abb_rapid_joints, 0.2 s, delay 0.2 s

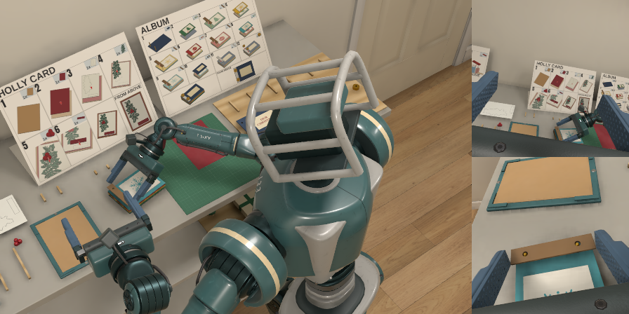R joints 45 1 -33 55 -107 67 -68, 574 69 870, 9 82 -56, 99 -10 0, 94. L joints 8 60 78 138 -76 87 18, 271 359 1327, 93 -35 -7, -35 -94 1, 110. Torso joints 413. Base. Camera -358 760 2287, 40 -52 -75, -78 -62 1
T_ROB_R: MoveAbsJ [45.1,1.1,-32.6,55.0,-106.7,67.2,-67.6], vmax, fine, tool0;
T_ROB_R: g_MoveTo 93.9;
T_ROB_L: MoveAbsJ [7.9,59.7,78.2,138.1,-75.6,87.2,17.6], vmax, fine, tool0;
T_ROB_L: g_MoveTo 110.0;
Set_torso [412.8];
Set_base [0.0,0.0,0.0];

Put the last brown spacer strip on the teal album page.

T_ROB_R: MoveAbsJ [45.0,1.0,-32.7,54.4,-106.8,66.9,-68.0], vmax, fine, tool0;
T_ROB_R: g_MoveTo 83.9;
